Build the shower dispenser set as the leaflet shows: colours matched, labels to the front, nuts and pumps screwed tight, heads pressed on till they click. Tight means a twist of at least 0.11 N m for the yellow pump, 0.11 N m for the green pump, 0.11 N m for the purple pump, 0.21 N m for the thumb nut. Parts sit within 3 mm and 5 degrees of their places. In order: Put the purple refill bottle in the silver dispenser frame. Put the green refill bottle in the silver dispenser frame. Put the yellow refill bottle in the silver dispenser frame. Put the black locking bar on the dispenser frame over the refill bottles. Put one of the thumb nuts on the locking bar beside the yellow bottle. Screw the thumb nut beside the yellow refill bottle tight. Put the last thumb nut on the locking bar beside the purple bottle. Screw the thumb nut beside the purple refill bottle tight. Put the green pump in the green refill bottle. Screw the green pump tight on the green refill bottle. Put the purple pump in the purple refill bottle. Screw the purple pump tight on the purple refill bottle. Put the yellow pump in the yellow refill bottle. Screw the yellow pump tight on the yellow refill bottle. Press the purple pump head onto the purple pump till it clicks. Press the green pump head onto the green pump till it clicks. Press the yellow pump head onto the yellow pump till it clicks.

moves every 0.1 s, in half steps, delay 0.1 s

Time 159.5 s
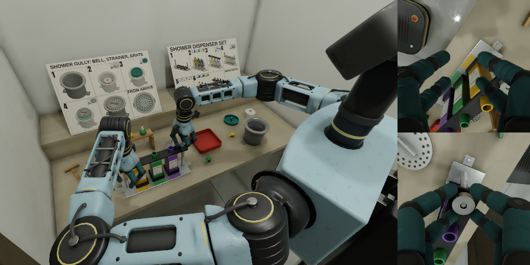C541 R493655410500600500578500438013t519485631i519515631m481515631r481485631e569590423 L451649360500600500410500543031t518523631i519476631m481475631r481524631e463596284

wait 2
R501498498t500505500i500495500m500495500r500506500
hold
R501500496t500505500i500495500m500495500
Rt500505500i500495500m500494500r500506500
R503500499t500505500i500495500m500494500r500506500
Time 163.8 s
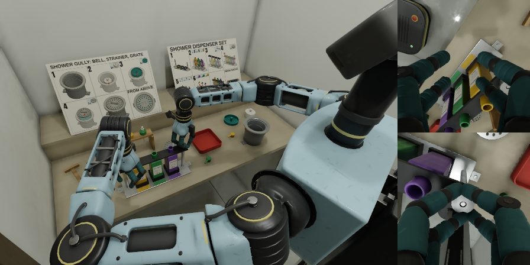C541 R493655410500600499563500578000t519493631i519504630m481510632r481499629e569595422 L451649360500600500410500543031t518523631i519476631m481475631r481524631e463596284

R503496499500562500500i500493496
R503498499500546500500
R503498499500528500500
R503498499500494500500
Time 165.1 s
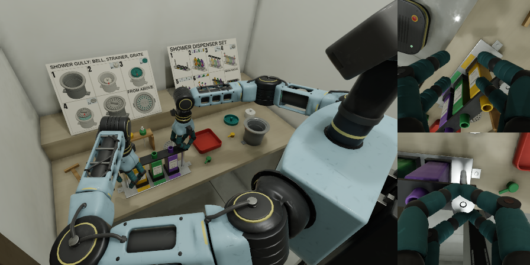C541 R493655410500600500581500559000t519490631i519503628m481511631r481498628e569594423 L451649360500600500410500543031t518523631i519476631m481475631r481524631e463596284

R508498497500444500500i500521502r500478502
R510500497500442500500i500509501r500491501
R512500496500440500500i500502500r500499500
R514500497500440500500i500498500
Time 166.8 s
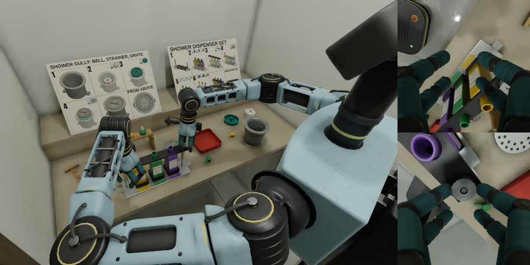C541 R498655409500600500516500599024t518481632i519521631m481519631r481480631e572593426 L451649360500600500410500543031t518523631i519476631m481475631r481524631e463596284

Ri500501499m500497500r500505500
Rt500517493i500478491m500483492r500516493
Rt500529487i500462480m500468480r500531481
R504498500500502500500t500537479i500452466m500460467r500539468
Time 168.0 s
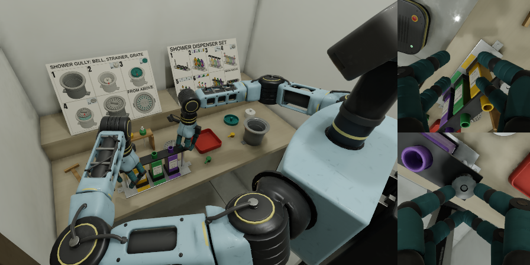C541 R498655407500600500544500590019t517484631i519518631m481504628r481495628e572595425 L451648360500600500410500543031t518523631i519476631m481475631r481524631e463596284

hold
hold
R497498501499512502500
R496498499499524502500
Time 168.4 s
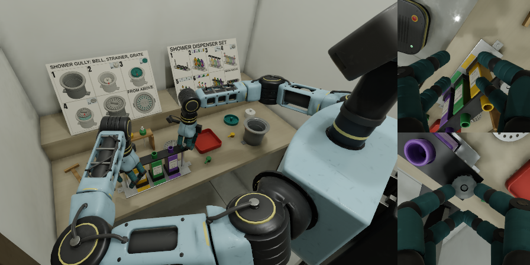C541 R498655408500600500534500594019t518484631i519518631m481504628r481495628e572595425 L451648360500600500410500543031t518523631i519476631m481475631r481524631e463596284

R497498497499532502500
R495498496502536501500
R495498496502538501500e493496495
R495498496502540501500
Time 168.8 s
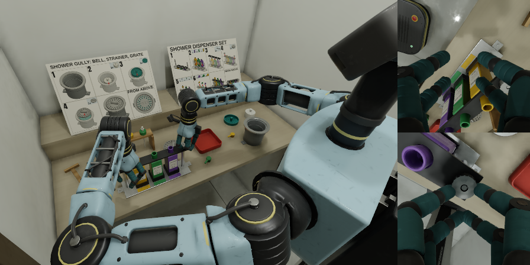C541 R498655407500600499544501590019t517484631i519518631m481504628r481495628e572595425 L451649360500600500410500543031t518523631i519476631m481475631r481524631e463596285

R495498496499542502500
R495498496499540502500
R496498499499530502500
hold
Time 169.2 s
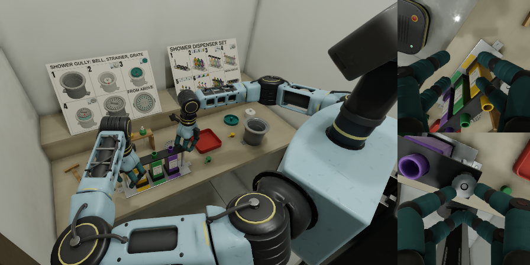C541 R498655406500600500563500578016t516486630i519518631m481504628r481495628e572595425 L451648360500600500410500543031t518523631i519476631m481475631r481524631e463596284

R493498508
hold
hold
Rt502524487i500463477m500473480r500526481
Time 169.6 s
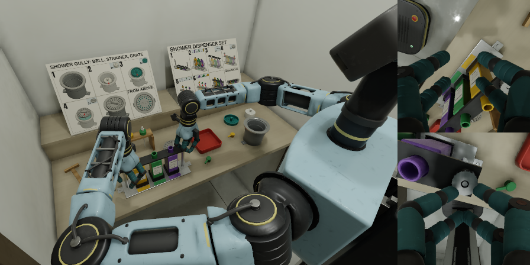C541 R498655405500600500568500573014t516487630i519517631m481504628r481495628e571596424 L451648360500600500410500543031t518523631i519476631m481475631r481524631e463596285

R494496509t501509497i500486495m500490495r500510495
Rt500499500i500501500m500501500r500499500
R496496509501494503500t500497500i500503500m500503500r500497500
R500498515501460503500t500496500i500504500m500505500r500495500
R506498522502420501500t501489500i500509499m500516502r500486502
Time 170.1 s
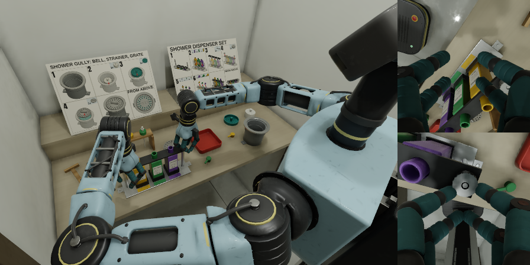C541 R497655405500600500568500573022t516483631i519521632m481506628r481492628e571595424 L451649360500600500410500543031t518523631i519476631m481475631r481524631e463596285

R510498523502388501500t502489500i500509499m500517502r500485502e509488510
R510498523500370500500t503489499i500504499m500515502r500487502e505484509
R506498522500364500500t502498500i500499500r500492501
R500498522500362500500t501502500
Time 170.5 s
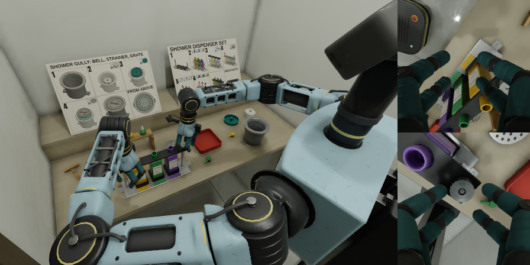C541 R497655409499600500526500597041t518472631i519529631m481521630r481479630e573594426 L451649360500600500410500543031t518523631i519476631m481475631r481524631e463596284

R496498522500362500500m500502501r500497501
R492498520500368500500
R494498515500402500500m500501500
R499498508499442502500
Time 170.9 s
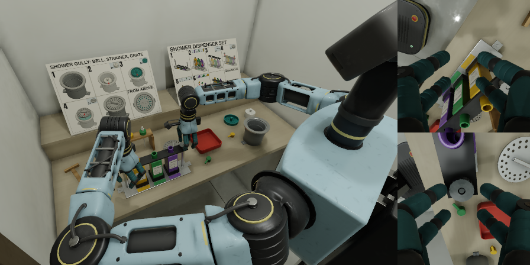C541 R497655412500600500455500589037t519473631i519527631m481525631r481475631e572593426 L451649360500600500410500543031t518523631i519476631m481475631r481524631e463596284

hold
hold
hold
R503500499
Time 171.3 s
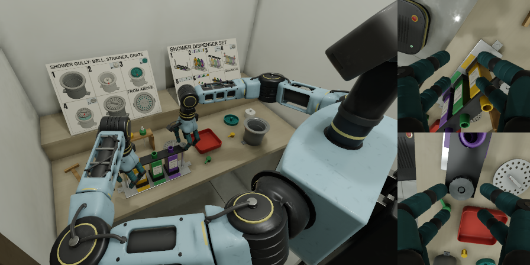C541 R496655413499600499434500575037t519474631i519526631m481526631r481474631e572593426 L451649360500600500410500543031t518523631i519476631m481475631r481524631e463596284

Rt500505500i500494500m500495500r500506500
R503502497t500511500i500488500m500489500r500512500
R506502496t500511500i500488500m500489500r500512500
Rt500499500i500497500m500497500r500503500
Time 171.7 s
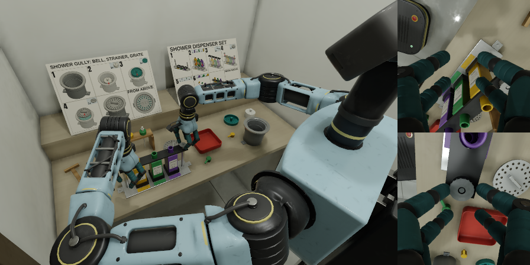C541 R496655413499600499434500575029t519477631i519522631m481522631r481478631e572593426 L451649360500600500410500543031t518523631i519476631m481475631r481524631e463596284

Rt500504497i500492496m500495497r500506496
Rt500512495i500479490m500485492r500516491
Rt500520492i500470484m500474486r500526485
Rm500479488r500521488
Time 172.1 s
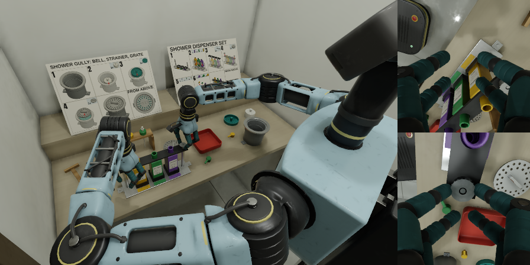C541 R496655413499600499434500575022t519480630i519518630m481509627r481492627e573593426 L451649360500600500410500543031t518523631i519476631m481475631r481524631e463596284

Rt500521492i500470485m500484492r500516492
hold
R505498498500502500500i500469484
R506498496500516500500
R507498494500530500500e498496499
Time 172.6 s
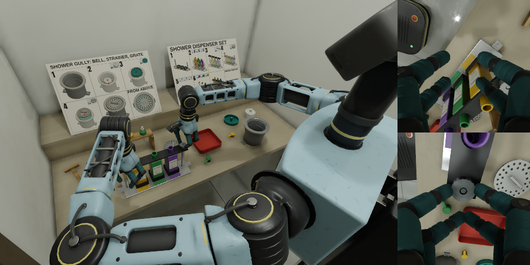C541 R496655413499600499434500575021t518481630i519519631m481506626r481496626e573593426 L451649360500600500410500543031t518523631i519476631m481475631r481524631e463596284

R507498494500542500500
R507498492500548500500
R507498492500552500500
R507498492500552500500
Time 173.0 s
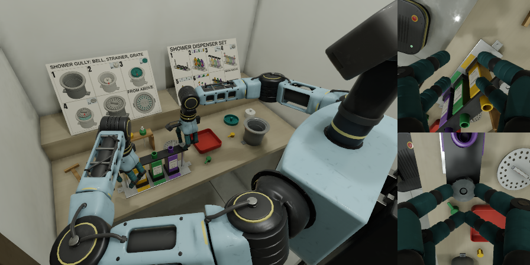C541 R497655412499600500452500588021t518481630i519518631m481506626r481496626e573593426 L451649360500600500410500543031t518523631i519476631m481475631r481524631e463596284

R507500492500552500500
R507500492500550500500
R505500493500538500500
hold
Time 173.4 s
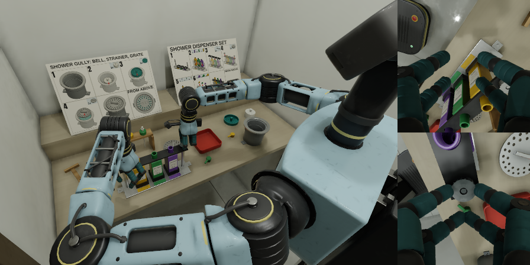C541 R498655411499600500477500597021t518482630i519519631m481506626r481496626e573593426 L451649360500600500410500543031t518523631i519476631m481475631r481524631e463596284

hold
hold
hold
hold
R504498500t501510497i500483494m500492496r500508496 L503496508500486500500t500495500i500505500m500504500r500495500
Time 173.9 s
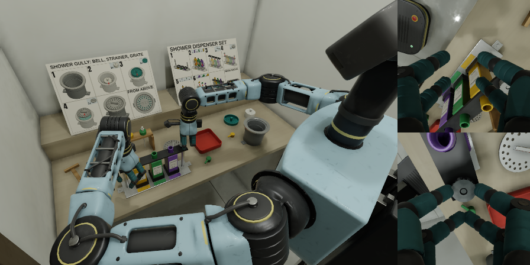C541 R498655411499600500483500599021t517481630i519519631m481506626r481496626e573594426 L451649360500600500410500543031t518523631i519476631m481475631r481524631e463596284

R504496500501502498500t499500500i500499500m500499500r500499500 L505496519500468500500
Rt500498500i500502500m500502500r500498500 L509492538500434500500i500505500m500504500
R504496500t500496500i500504500m500504500r500496500 L511490558500404500500t501497500i500504500m500504500r500496500
R504486501 L514486574500376500500t501498499i500504499m500503499r500496499
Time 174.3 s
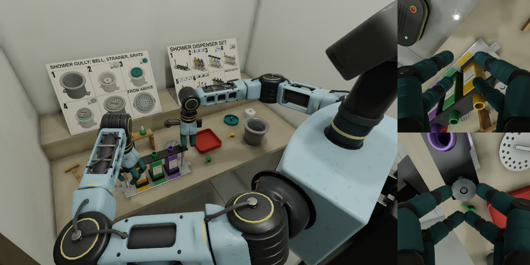C541 R498655410500600500483500599026t517480630i519521631m481508627r481493627e573594426 L451648364500600500403500524022t518519631i519481631m481479631r481519631e463597287

R509474506500498500500 L514486583500360500500t500490496i500516494m500515495r500485494
R522462515500494500500t501500500m500507502r500491502 L517486588499350502500t500496499i500506498m500505499r500495498
R541460531500486500500t501500501m500510503r500489504e536478529 L516486590499346502500t500491497i500514495m500514495r500487495e517502593
R566480550500478500500t501499501m500511504r500488504e560482543 L517486587501352503500t500505503i500492503m500495503r500507503
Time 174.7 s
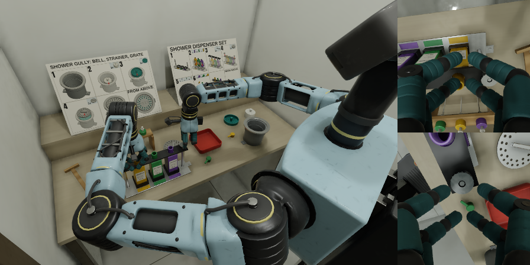C541 R499651412500600500482500598030t518477630i519524631m481513628r481488627e574592427 L453646376501600499412500453005t519512629i519491628m481488628r481510628e464599299

R585506568498470499500m500509503r500491503 L516486579501364503500
R593534574498466499500 L514488562501394503500
R592550571498468499500r500496501 L510492545502424501500
R573548555500474500500m500502500 L507494524502456501500t500501500
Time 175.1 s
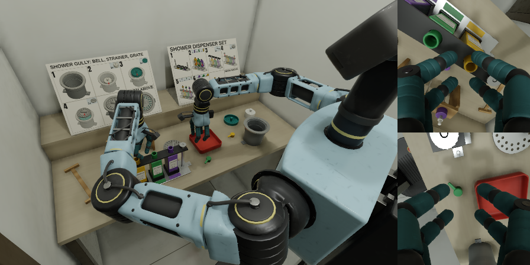C541 R511652421500600500467500594031t518476631i519524631m481522631r481478631e585591434 L455645388500600499462499407016t519516631i519484631m481484631r481516631e468598312

R552538538501482498500
R529522518
R516510509501494498500
hold
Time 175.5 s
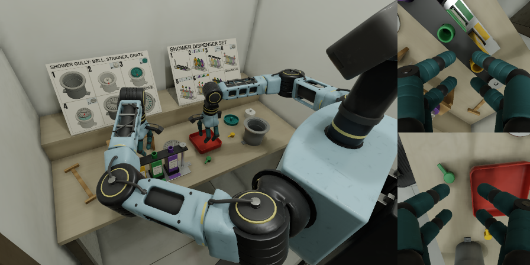C541 R519658427500600500458500591031t518476631i519524631m481524631r481476631e594593437 L456644390500600500475500403018t519517631i519483631m481483631r481517631e469598315

hold
hold
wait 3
R499498497
hold
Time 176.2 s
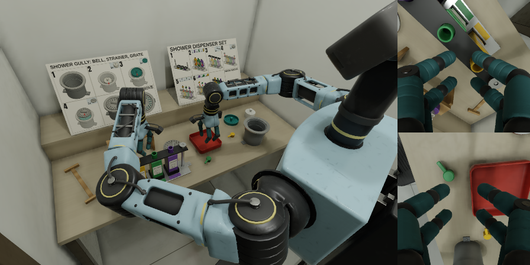C541 R520659428500600500457500590031t518476631i519524631m481524631r481476631e595593437 L456644390500600500475500403018t519517631i519483631m481483631r481517631e469598315

R499498497
L501500498500498500500
hold
R501500498
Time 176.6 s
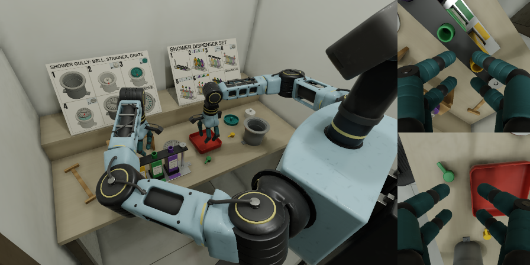C541 R519658428500600500457500590031t518476631i519524631m481524631r481476631e595593437 L456644390500600500476500403018t519517631i519483631m481483631r481517631e469598315

hold
L503498499
B503500499
B511499495
B523499490
